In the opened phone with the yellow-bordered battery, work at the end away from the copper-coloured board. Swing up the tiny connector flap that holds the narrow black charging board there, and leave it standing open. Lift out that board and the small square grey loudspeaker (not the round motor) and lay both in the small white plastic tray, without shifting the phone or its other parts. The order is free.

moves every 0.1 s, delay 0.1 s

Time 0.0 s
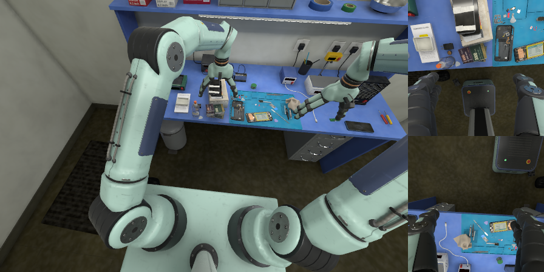C559 R628640365500600500401500510152t500408677i515590678m485590678e604533288 L518649408500600500599500490152t500592677i515409678m485409678e474552336

hold
R499500503t500504500i500497500m500497500 L505500501501501500500t500496500i500504500m500504500
R498501509500499501500t500507500i500493500m500493500 L513500502502504500500t500493500i500508500m500508500
R496502515t500510500i500490500m500490500 L522500504503506500500t500490500i500510500m500510500
R496502519500499502500t500510500i500490500m500490500 L528500506504508500500t500489500i500510500m500510500
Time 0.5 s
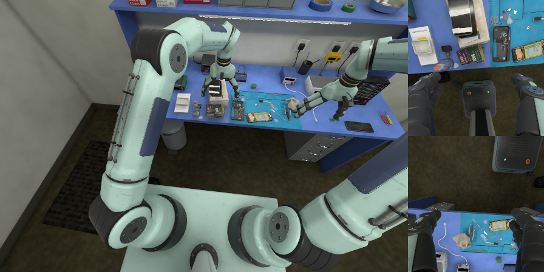C559 R627641369499600500400499510145t500415677i515583679m485583679e604534291 L523649409500600502599500485145t500585677i515417678m485417678e477553336

R494502521500499502500t500509500i500490500m500490500 L531501507505509500500t500491500i500510500m500510500
R495503521500499502500t500507500i500489500m500489500 L532501507505509500500t500493500i500511500m500511500
R494504520500498502500t500506499i500490499m500490499 L531502506505509500500t500494500i500511500m500511500
R495504520500498502500t500506499i500490499m500490499 L530501506505510500500t500494500i500511500m500511500
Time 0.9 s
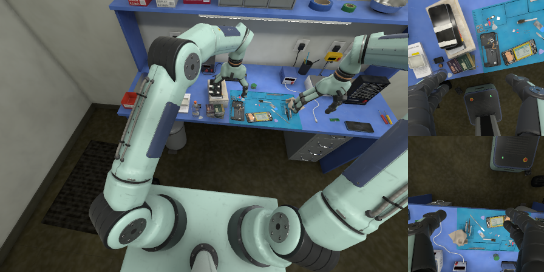C559 R625642376496600500400496508124t500425677i515572679m485572679e605538297 L534650412500600508597502474124t500575677i515429678m485429678e483557336

R494504520501499502500t500506500i500490500m500490500 L529501505505510500500t500494500i500511500m500511500
R495504519501499502500t500507500i500489500m500489500 L527502505505509500500t500493500i500511500m500511500
R495505518500498502500t500508500i500488500m500488500 L526503505505509500500t500492500i500510500m500510500
R496505518500498502500t500509500i500488500m500488500 L526503506505509500500t500491500i500504500m500504500
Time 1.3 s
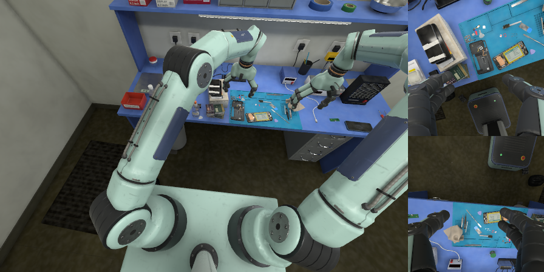C559 R622644385493600499400493505101t500434677i515557678m485557678e605544305 L548651415502599516591505459101t500566677i515443678m485443678e492563336

R496506518500499503500t500509500i500488500m500488500 L525503506505509499500t500491500i500504500m500504500
R496506518501499503500t500509500i500488500m500488500 L523503505505510499500t500491500
R495506517501499502500t500509500i500488500m500488500 L522503504505510500500t500501500i500503500m500503500
R495506516500498502500t500509500i500488500m500488500 L522504504505509500500t500494499i500509499m500509499
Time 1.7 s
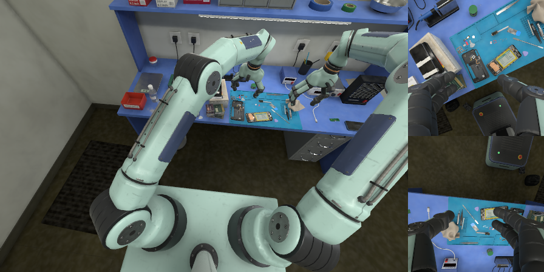C559 R620646392489599499401489504079t500443677i515545678m485545678e606548310 L556652417504598521585508449088t500557677i515446678m485446678e496567336

R496507516t500509500i500488500m500488500 L521505504505509500500t500501500i500501500m500501500
R497508515500499502500t500510500i500488500m500488500 L519505505505509500500t500496500i500499500m500499500
R496507515501499502500t500511500i500488500m500488500 L518505504505509500500t500499500i500496500m500496500
R496507514501499502500t500511500i500488500m500488500 L517505503505509499500
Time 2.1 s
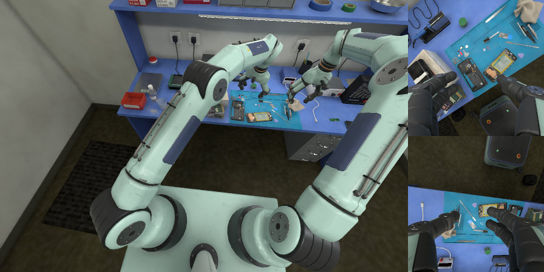C559 R619649398487599499401487502054t500454677i515531678m485531678e605554316 L565654419507596527578512439084t500556677i515449678m485449678e501572335

R496507514501498502500t500512500i500488500m500488500 L517505503505510499500
R496508513500498502500t500512500i500489500m500489500 L515505503505510500500
R497509512500499502500t500512500i500495500m500495500 L514506503505509500500
R497509512500499502500t500511500i500496500m500496500 L513507502505509500500
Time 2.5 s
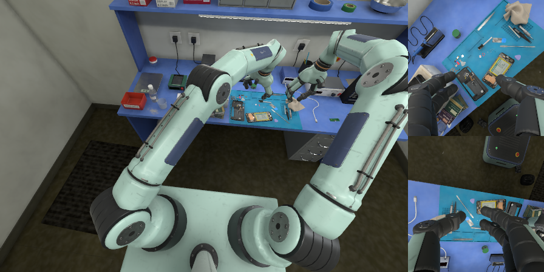C559 R617653405484599499401484499024t500470677i515517678m485517678e605562323 L573657420511594533568517428085t500555677i515447678m485447678e504575335

R497509511500499502500t500511500 L511507502505509500500
R498509511501499502500t500501500 L510507502504509500500
R498509510501499502500t500505498i500494498m500494498 L509507502504509499500
R498509509500498502500t500502500i500499500m500499500 L508508502505510499500
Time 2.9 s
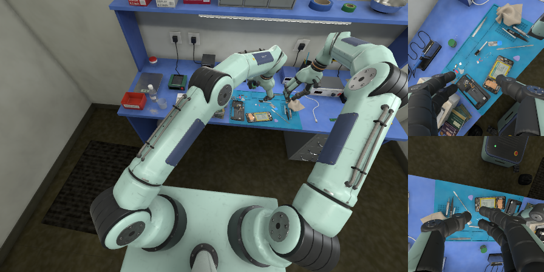C559 R616657410481598499402481498014t500478676i515514678m485514678e605569327 L577660421516592537557522421085t500555677i515447678m485447678e504576335

R497509509500498503500t500505500i500501500m500501500 L507508501505510500500
R498510508 L505508501505509500500
R498511507500499502500t500502499i500499499m500499499 L505509501505509500500
R498510507500498502500t500501500i500501500m500501500 L503509500505509500500
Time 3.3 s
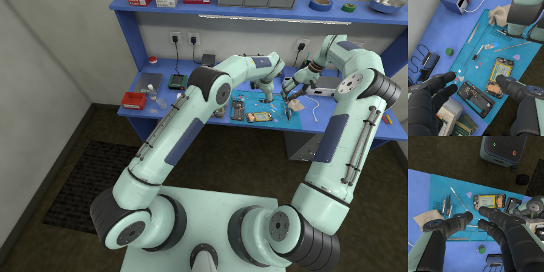C559 R615661413477597498403477496009t500483676i515514678m485514678e605576331 L580663422521589541546528416085t500555677i515447678m485447678e503575335

R498510507500498502500 L501510500504508500500
R499510506501499502500i500501501m500501501 L500511501503507500500
R499510505501499502500 L500515500502505500500
R499510505500499502500 L500522499
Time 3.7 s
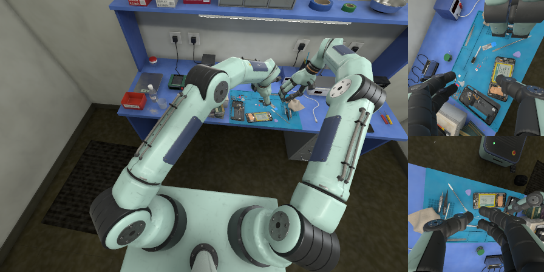C559 R614665415475597498403475494009t500483676i515515678m485515678e605581333 L581667422525587543538532413085t500555677i515447678m485447678e502575336

R499510504500499502500 L500528500
R500511503500499502500 L500532501e502518506
R500511502500498502500 L500528500
R500511502500498502500 L500522499
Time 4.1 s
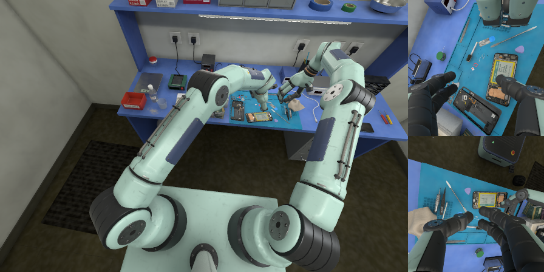C559 R614669417472596497404472492009t500483676i515515678m485515678e605587335 L581679422525587543537532413085t500555677i515447678m485447678e503580338

R500510502500499502500 L500513500
R500511501
R499512500500499501500
R499513500
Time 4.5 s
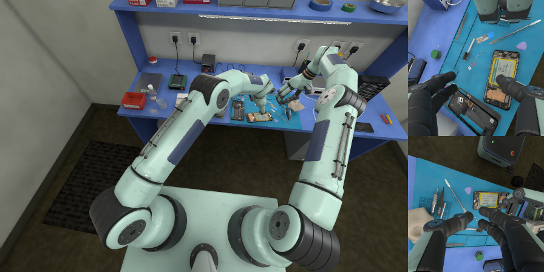C559 R614674417470595496405469490009t500483676i515515678m485515678e605594337 L581684422525587543537532413085t500555677i515447678m485447678e504584339

R500514500
R500514500
R500515500
R500516500
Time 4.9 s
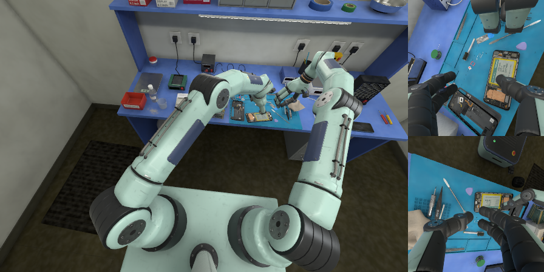C559 R614680417469595496405469490009t500483676i515515678m485515678e605597338 L581684422526587543537532413085t500555677i515447678m485447678e504584339

R500514500
R500510500
R500505500
R500502500
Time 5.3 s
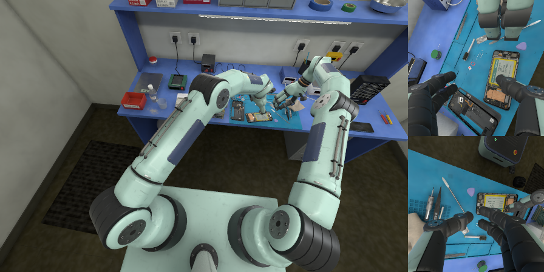C559 R614685417469595496405469490009t500483676i515515678m485515678e605600338 L581684422526587543537532413085t500555677i515447678m485447678e504584339

hold
hold
L501513501
L502525502500500499500
L501522501
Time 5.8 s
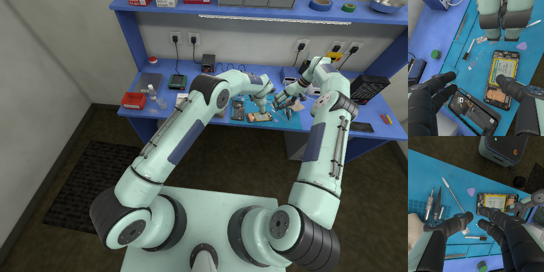C559 R614685417469595496405469490009t500483676i515515678m485515678e606600338 L581687422526587543537532413085t500555677i515447678m485447678e505588340

hold
hold
hold
hold
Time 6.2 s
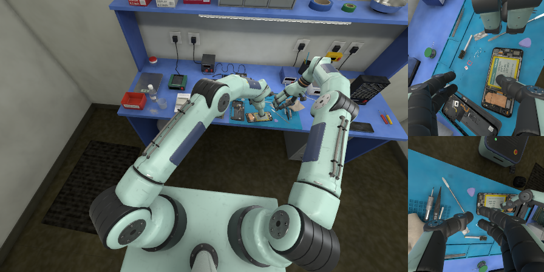C559 R614685417469595496405469490009t500483676i515515678m485515678e606600338 L581691423526586543537532413085t500555677i515447678m485447678e505589340

L500501500
L500501500
L500503500
L500503500
